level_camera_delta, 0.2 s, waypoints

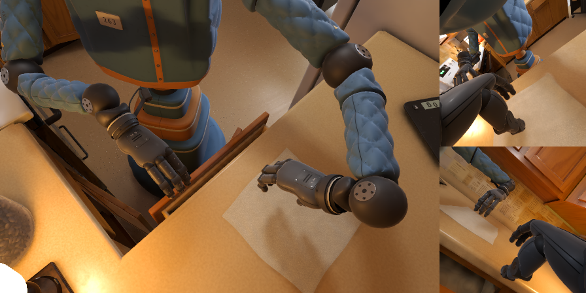R -75 565 217, 41 82 -41, 57 -58 -59, 55, tips 16 12 124, 27 82 125, 6 84 125, -16 84 121. L 173 562 192, 0 100 0, 74 0 -67, 58, tips 17 -11 124, 27 -85 125, 6 -85 125, -16 -84 121. Camera 1551, 4 89 46, 100 -4 0

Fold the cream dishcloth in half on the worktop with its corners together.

R501504499498500500502t500498500i500501500m500499500r500500500 L499503499500503500498t500501500i500501500m500502500r500500500
